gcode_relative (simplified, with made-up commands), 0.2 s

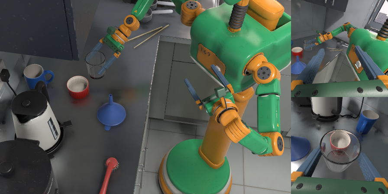R 388 -368 927, 84 4 -54, 5 -100 1, 77. L 266 75 1201, -32 -94 -14, -90 25 36, 80. Camera 889 555 2071, -40 -47 -79, -80 60 4

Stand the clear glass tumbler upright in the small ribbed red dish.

T1 G91 G1 X39.6 Y-2.3 Z4.9 A0.2 B0.3 C-7.0 S66.7
